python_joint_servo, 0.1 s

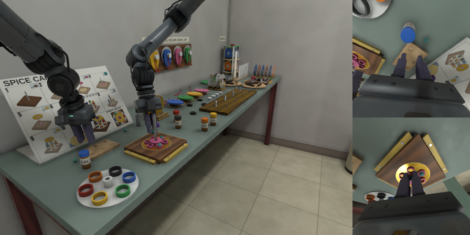R joints 60 15 -114 91 -55 -15 12, 261 -19 842, -23 13 -96, -49 -87 0, 12. L joints 70 42 -123 102 -32 -20 75, 374 188 861, 10 -20 -97, 90 43 0, 28. Torso joints 592. Base. Camera -257 527 1164, 55 -76 -35, -81 -58 -3
right.servo_j([1.045, 0.259, -1.984, 1.592, -0.960, -0.258, 0.210])
right.gripper.move(0.012)
left.servo_j([1.229, 0.736, -2.153, 1.773, -0.565, -0.352, 1.317])
left.gripper.move(0.028)
torso.move(0.592)
base.move(0.000, 0.000, 0.000)

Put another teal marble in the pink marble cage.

right.servo_j([1.043, 0.259, -1.986, 1.590, -0.958, -0.258, 0.209])
right.gripper.move(0.000)
left.servo_j([1.214, 0.760, -2.153, 1.658, -0.550, -0.228, 1.112])
torso.move(0.593)
